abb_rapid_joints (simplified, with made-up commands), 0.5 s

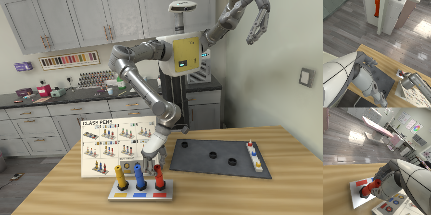R joints 74 67 -102 71 -114 67 -67, 641 -546 113, 0 0 -100, 17 -98 0, 19, tips 16 33 134, 26 68 135, 7 68 135, -11 46 60. L joints 111 2 -31 32 71 -101 81, 693 -204 586, -42 -54 -73, -79 -17 59, 104, tips 9 10 133, 25 -112 135, 6 -113 135, -11 -113 131. Torso joints 894. Base. Camera 1109 -708 593, -83 38 -40, 46 88 -12
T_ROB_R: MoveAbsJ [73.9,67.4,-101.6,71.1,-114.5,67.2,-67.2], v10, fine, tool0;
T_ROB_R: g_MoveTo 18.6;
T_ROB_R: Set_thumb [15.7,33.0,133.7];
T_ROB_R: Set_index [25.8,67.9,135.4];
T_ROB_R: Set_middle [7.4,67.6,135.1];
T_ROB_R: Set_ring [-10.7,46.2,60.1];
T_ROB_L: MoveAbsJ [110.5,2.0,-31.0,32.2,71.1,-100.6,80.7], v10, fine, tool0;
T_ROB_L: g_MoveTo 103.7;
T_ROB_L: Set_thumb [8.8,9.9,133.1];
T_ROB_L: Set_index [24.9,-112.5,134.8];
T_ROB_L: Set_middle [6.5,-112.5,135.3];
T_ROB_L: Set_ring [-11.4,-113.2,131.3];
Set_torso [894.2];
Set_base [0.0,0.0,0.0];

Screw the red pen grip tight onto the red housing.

T_ROB_R: MoveAbsJ [73.6,65.5,-100.9,67.7,-111.7,71.4,-63.3], v30, fine, tool0;
T_ROB_R: g_MoveTo 3.6;
T_ROB_R: Set_thumb [19.7,68.0,118.7];
T_ROB_R: Set_index [22.4,49.2,128.3];
T_ROB_R: Set_middle [6.1,50.7,127.6];
T_ROB_R: Set_ring [-10.7,45.6,60.2];
T_ROB_L: MoveAbsJ [110.7,1.9,-31.0,31.9,71.1,-100.6,80.6], v10, fine, tool0;
